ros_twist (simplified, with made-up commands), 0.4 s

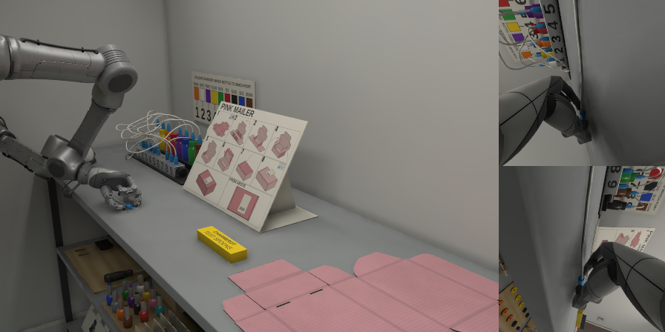R 479 -141 856, 12 -86 -50, 99 13 1, 11, tips 17 32 122, 18 71 124, 6 47 80, -11 43 71. L 483 378 856, -1 86 -51, -100 -2 -1, 11, tips 17 -31 122, 18 -70 124, 7 -47 80, -11 -43 72. Base. Camera 23 -1445 1361, 53 80 -28, 83 -55 -1

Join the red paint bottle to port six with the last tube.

right_twist: {linear: {x: 0.001, y: 0.000, z: -0.001}, angular: {x: 0.00, y: 0.00, z: 0.00}}
right_gripper: {position: 0.000}
right_thumb: {thumb_x: 0.003, thumb_y: 0.012, thumb_z: 0.002}
right_index: {index_x: 0.003, index_y: -0.014, index_z: -0.001}
right_middle: {middle_x: 0.000, middle_y: 0.000, middle_z: 0.000}
right_ring: {ring_x: 0.000, ring_y: 0.000, ring_z: 0.000}
left_twist: {linear: {x: 0.000, y: 0.000, z: 0.000}, angular: {x: 0.00, y: 0.00, z: 0.00}}
left_gripper: {position: 0.000}
left_thumb: {thumb_x: 0.002, thumb_y: -0.015, thumb_z: -0.001}
left_index: {index_x: 0.003, index_y: 0.014, index_z: 0.000}
left_middle: {middle_x: 0.000, middle_y: 0.000, middle_z: 0.000}
left_ring: {ring_x: 0.000, ring_y: 0.000, ring_z: 0.000}
cmd_vel: {linear: {x: 0.000, y: 0.000}, angular: {z: 0.000}}
